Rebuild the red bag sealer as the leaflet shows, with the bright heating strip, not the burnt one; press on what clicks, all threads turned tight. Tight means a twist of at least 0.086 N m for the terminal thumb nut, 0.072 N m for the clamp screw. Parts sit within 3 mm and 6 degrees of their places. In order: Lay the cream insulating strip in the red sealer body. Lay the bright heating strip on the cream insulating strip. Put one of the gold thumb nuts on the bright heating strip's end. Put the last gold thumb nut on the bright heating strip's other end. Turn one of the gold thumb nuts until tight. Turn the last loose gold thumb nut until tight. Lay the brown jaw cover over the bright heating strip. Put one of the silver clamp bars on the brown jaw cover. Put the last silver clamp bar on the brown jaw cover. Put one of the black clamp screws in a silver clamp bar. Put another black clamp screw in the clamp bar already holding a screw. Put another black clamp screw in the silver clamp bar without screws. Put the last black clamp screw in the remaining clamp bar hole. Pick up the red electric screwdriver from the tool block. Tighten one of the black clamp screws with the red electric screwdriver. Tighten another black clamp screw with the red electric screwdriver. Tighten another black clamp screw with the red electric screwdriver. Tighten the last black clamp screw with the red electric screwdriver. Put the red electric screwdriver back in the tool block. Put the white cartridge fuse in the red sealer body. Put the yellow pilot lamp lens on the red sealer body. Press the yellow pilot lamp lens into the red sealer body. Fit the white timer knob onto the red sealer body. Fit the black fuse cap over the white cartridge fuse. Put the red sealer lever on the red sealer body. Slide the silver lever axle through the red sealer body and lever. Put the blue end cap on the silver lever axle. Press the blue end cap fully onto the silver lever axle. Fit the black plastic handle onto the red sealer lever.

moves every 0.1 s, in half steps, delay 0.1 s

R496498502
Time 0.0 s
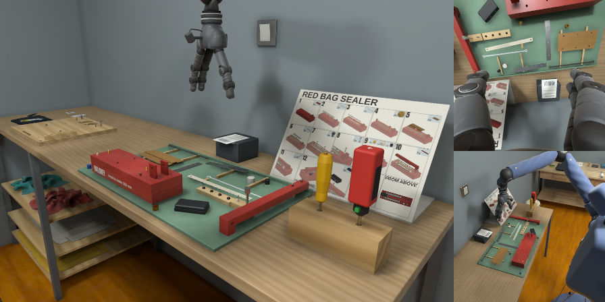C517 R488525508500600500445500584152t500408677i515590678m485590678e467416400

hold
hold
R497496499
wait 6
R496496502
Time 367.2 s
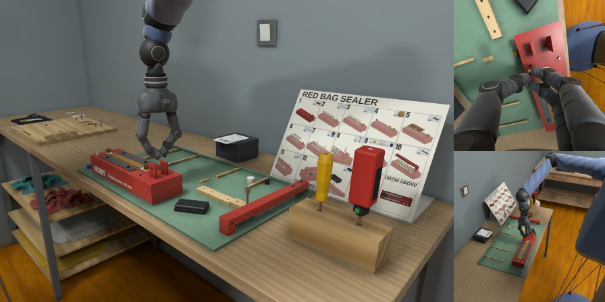C517 R452566482500600500409500459000t500490676i515512678m485509677e498437395

hold
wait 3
R498498501
hold
hold
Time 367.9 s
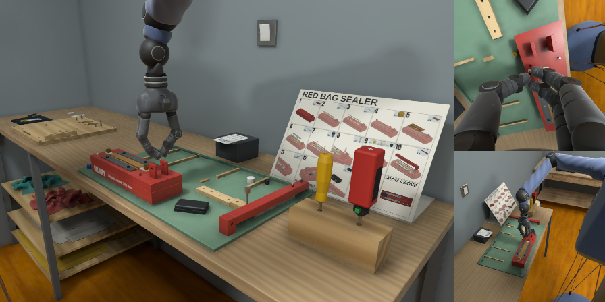C517 R452566482500600500409500459000t500490676i515512678m485509677e498437395

R497504493
R497510488
R499508492
R497504499
hold
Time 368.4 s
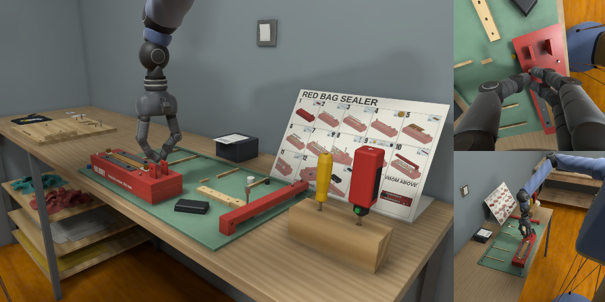C517 R452568480500600500409500459000t500490676i515512678m485509677e498438393

hold
R498498501
hold
hold
hold
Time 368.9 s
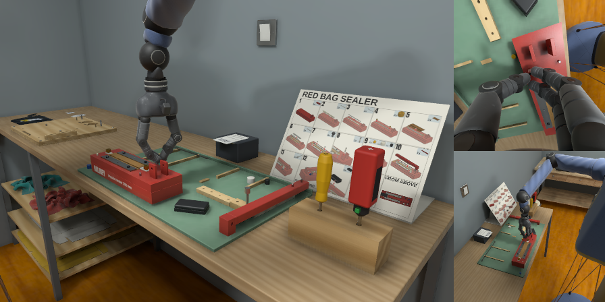C517 R452568480500600500409500459000t500490676i515512678m485509677e498439393

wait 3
R496500500
R496502500
R498504501
R498504501
Ri500498500
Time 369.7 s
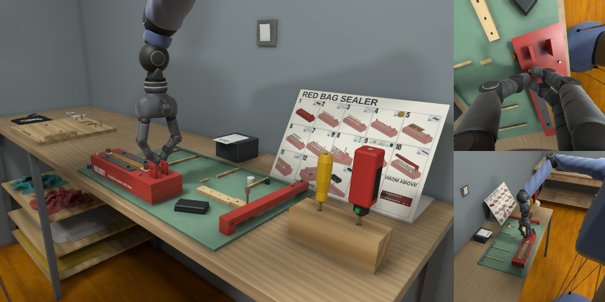C517 R452569480500600500409500459000t500490676i515512678m485509677e498439393

R496500500
hold
hold
Ri500498499
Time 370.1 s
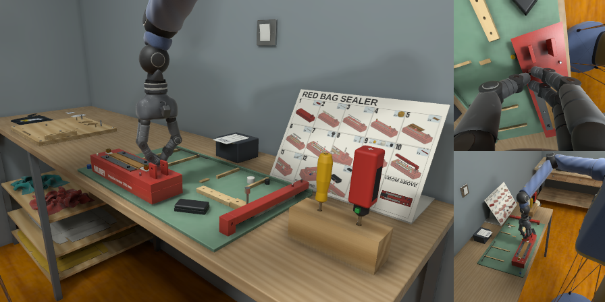C517 R452570480500600500409500459000t500490676i515511678m485509677e498440393

hold
hold
R498504501
R498510501
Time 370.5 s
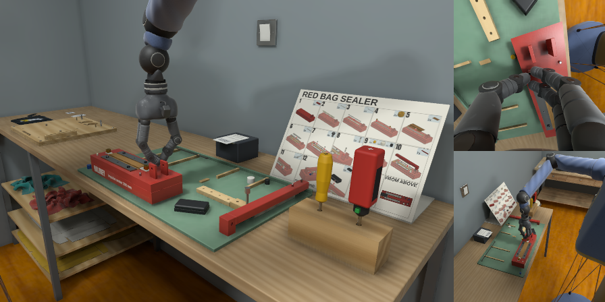C517 R452570480500600500409500459000t500490676i515511678m485509677e498440393

R496512500
R496510500
R498504501
hold
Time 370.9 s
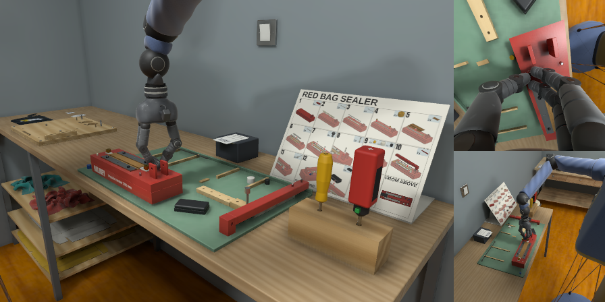C517 R452573480500600500409500459000t500490676i515511678m485509677e498442394

hold
hold
Ri500499500
Rt500501500i500499500
Rt500498500i500501500m500502500
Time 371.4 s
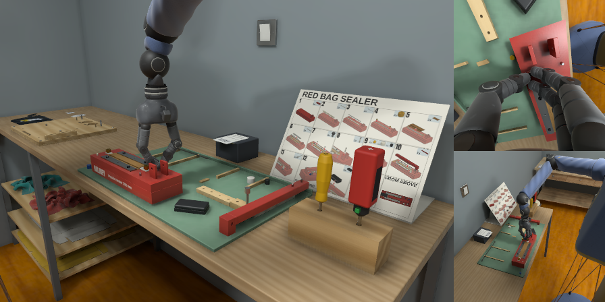C517 R452573480500600500409500459000t500490676i515511678m485509677e498442394

Rt500497500i500503500m500503500
Rt500495500i500504500m500505500
Rt500493500i500506500m500506500
Ri500504500m500506500
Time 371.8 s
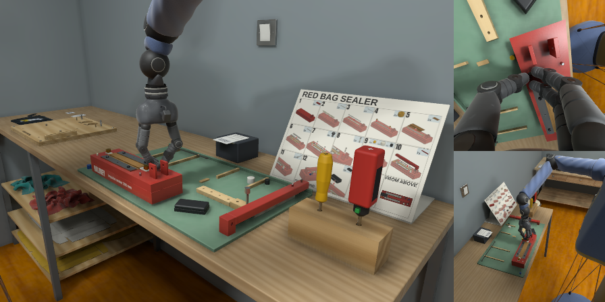C517 R452573480500600500409500459004t500487676i515514678m485512677e498442394

Rt500496500m500504501
hold
hold
R497496499m500501500
R498490501
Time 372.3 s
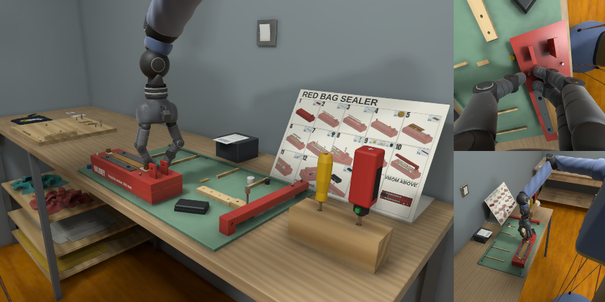C517 R452573480500600500409500459013t500482676i515517678m485517678e498442393

R496476502
R496458502
R496458500e505470496
R497476499e502482499
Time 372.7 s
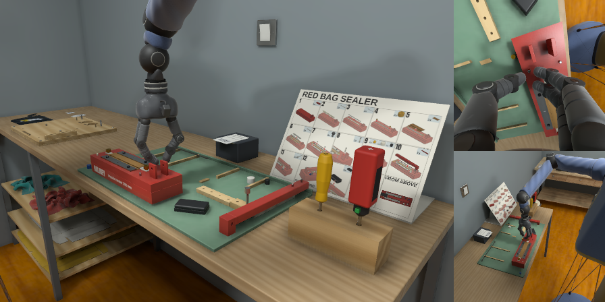C517 R452567480500600500409500459013t500482676i515517678m485518678e498437393

hold
hold
Rt500499500
Rt500491504i500509503m500509503
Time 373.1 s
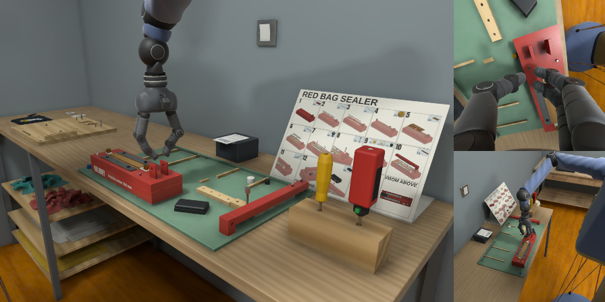C517 R452565480500600500409500459013t500482676i515517678m485518678e498436393

Rt500473507i500531507m500530507
Rt500445506i500550505m500550505
Rt500438497i500560498m500560498
Rt500456494i500546493m500546493
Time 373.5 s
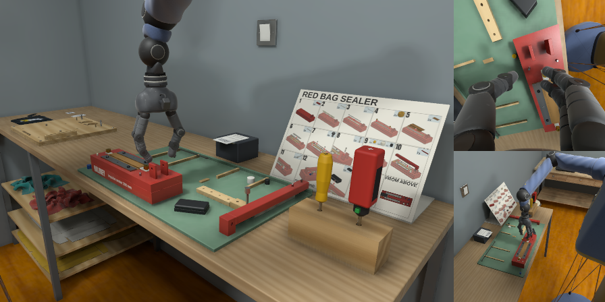C517 R452565480500600500409500459087t500444685i515554685m485553685e498436393

Rt500475493m500527494
Rt500489496i500511496
Rt500494498i500504499m500504499
Rt500502500i500497500m500498500
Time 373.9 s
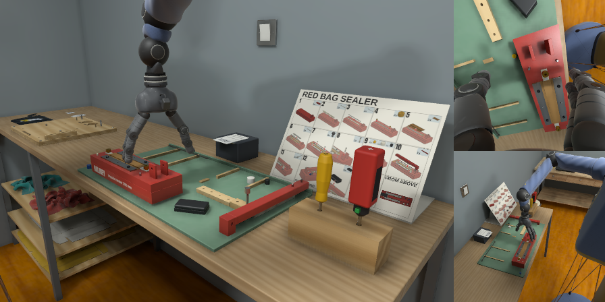C517 R452565480500600500409500459152t500408677i515589678m485590679e498436393

R498494501500502500500t500512500i500488500m500488500
R501488502500506500500
R508488503500510500500t500511499i500489499m500490499
R511494504499514498500t500508499i500489499m500491499
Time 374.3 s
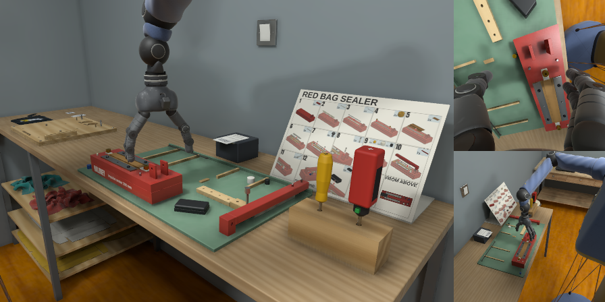C517 R453564480500600500408500462137t500419677i515578678m485579679e499436392

R512496503499516498500t500507500i500488500m500490499
R513496505500518500500t500506500i500488500m500489500
R513496505500518500500t500506500i500487500m500488500
R512496503499516498500t500507500i500488500m500488500
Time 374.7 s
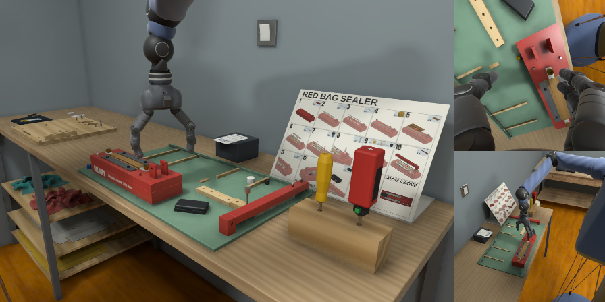C517 R456563481500600500404500474116t500428677i515564678m485567678e499436392

R512496503499516498500t500508500i500487500m500488500
R513498505499518498500t500509500i500487499m500488500
R513498505500518500500t500509500i500488495m500488499
R513498505500516500500t500509500i500488489m500488494
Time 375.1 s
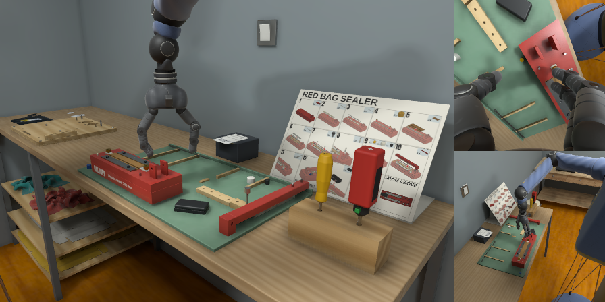C517 R459563482501600499401500487091t500437677i515549677m485553678e499437391

R512496503499516498500t500510500i500487484m500488488
R512496503499516498500t500510500i500489487m500487484
R513498505499518498500t500510497i500490493m500489488
R513498505499518498500t500512490i500490498m500490493
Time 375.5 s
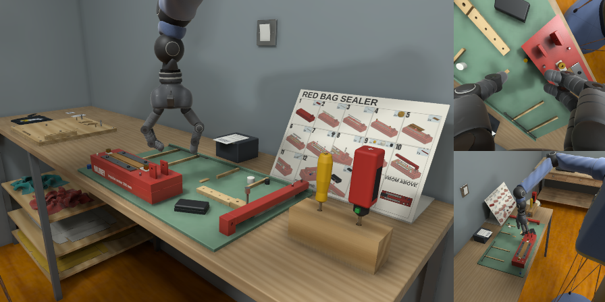C517 R463563482501600499400501499063t500449677i515533661m485535664e499437391

R513498505500516500500t500512485i500488499m500490497
R512498503500516500500t500512485i500494499m500489499e500496500
R512498503499518498500t500510491i500495500m500495500e500498500
R511498506499518498500t500508496m500495500
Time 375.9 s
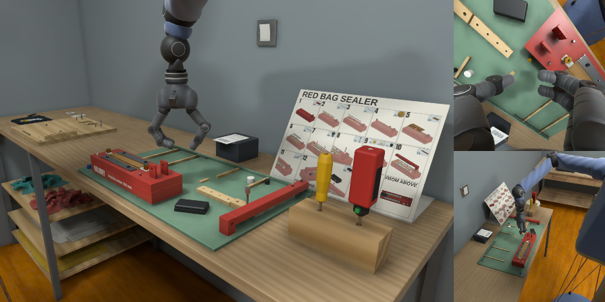C517 R466563483501600499401501512036t500464661i515522660m485524660e499437391

R511500504499516498500t500506499
R512500503500516500500t500505500
R512502503500518500500t500507500
R512504503499518498500t500503500i500499500
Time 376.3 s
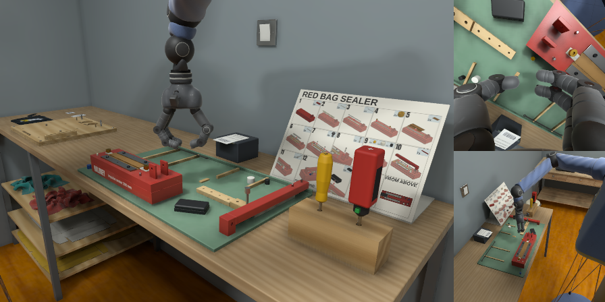C517 R470564484501600498403501525026t500472659i515521660m485521660e499438390

R511504504499516498500t500506498i500495498m500496499
R511504504499516498500t500501499i500499499m500499500
R511506504499516498500t500504498i500497498m500497499
R509506505499518498500t500501501i500502501m500502501
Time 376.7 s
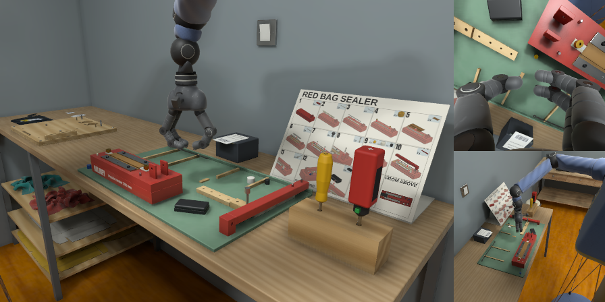C517 R473565485501600497407502537018t500477657i515518659m485518659e498440391

R508508503502518499500i500502501
R507510501502516499500
R507510501499516498500
R503510503499518498500
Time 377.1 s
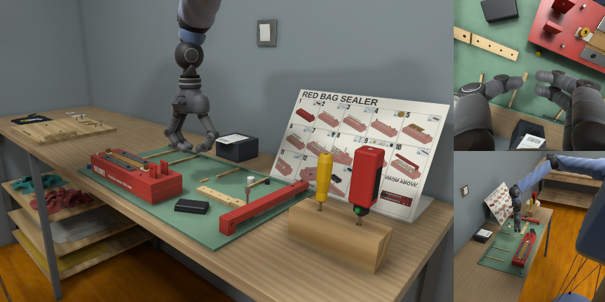C517 R475568485501600498413502549019t500478658i515519660m485520660e498443391

R501512502499518498500
R500514500499516498500
R501512502499516498500e499506503
R501512502499516498500
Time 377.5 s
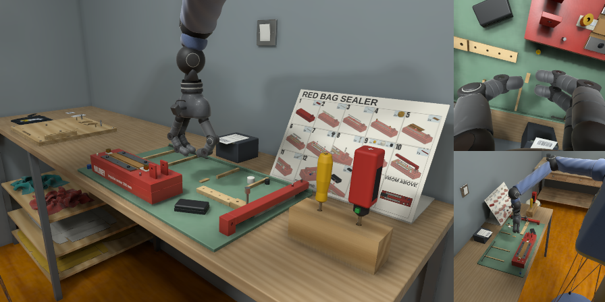C517 R476571486502600497420503560019t500478658i515520660m485520660e497445392

R498512501501516497500
R498514501502518499500
R497514499500518500500
R496514500499516498500
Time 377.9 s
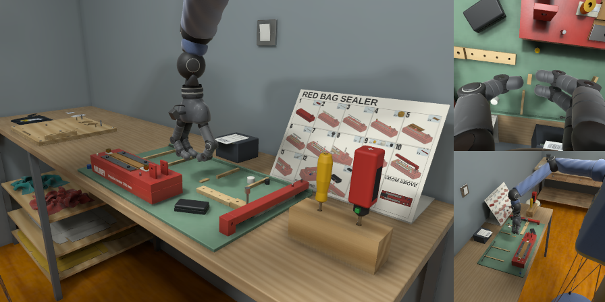C517 R476575486502600497429504570019t500478658i515520660m485520660e497448392

R496514502499516498500
R498514501499518498500
R498512501501518497500
R496512502502516499500
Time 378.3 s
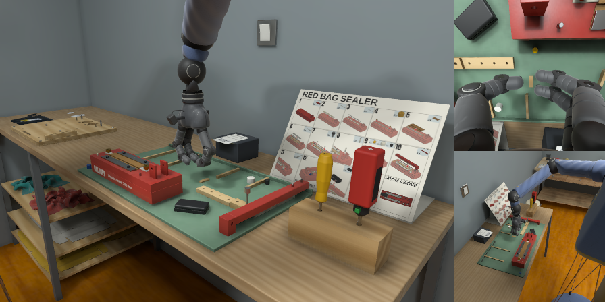C517 R476578486502600496438505579019t500478658i515520660m485520660e496451392

R496512500500514500500
R497512499499510498500
R498514501499506498500
R496514502
